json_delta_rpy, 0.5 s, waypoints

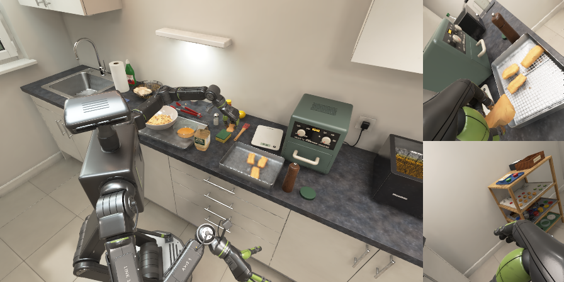R 487 -420 110, 90 -4 -43, -4 -100 0, 96, tips 15 -12 123, 21 106 124, 4 106 126, -13 107 121, -27 101 104. L 567 266 181, 10 14 -99, -82 58 0, 12, tips 15 -27 125, 15 -64 126, 6 -44 71, -10 -41 63, -21 -40 57. Base. Camera 241 -697 911, 17 76 -63, 98 -21 1

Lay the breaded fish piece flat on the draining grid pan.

{"right": {"position": {"x": 0.0, "y": -0.6, "z": -0.6}, "rotation": {"roll": 0.1, "pitch": 0.0, "yaw": 0.0}, "thumb": {"thumb_x": -0.2, "thumb_y": -0.6, "thumb_z": 0.2}, "index": {"index_x": -0.1, "index_y": 0.1, "index_z": 0.1}, "middle": {"middle_x": 0.0, "middle_y": 0.2, "middle_z": 0.0}, "ring": {"ring_x": 0.1, "ring_y": -0.9, "ring_z": 0.0}, "little": {"little_x": -0.8, "little_y": 3.1, "little_z": -1.9}}, "left": {"position": {"x": 41.0, "y": -56.3, "z": -79.2}, "rotation": {"roll": 1.4, "pitch": -1.4, "yaw": 2.6}, "grip": 0.00, "thumb": {"thumb_x": 0.0, "thumb_y": -4.9, "thumb_z": -1.1}, "index": {"index_x": 0.9, "index_y": 7.3, "index_z": -2.2}, "middle": {"middle_x": 0.4, "middle_y": -0.1, "middle_z": -0.6}, "ring": {"ring_x": -0.1, "ring_y": -0.2, "ring_z": 0.0}, "little": {"little_x": 0.2, "little_y": -0.1, "little_z": -0.7}}, "base": {"forward": -0.1, "left": 0.2, "turn_left": 0.0}}
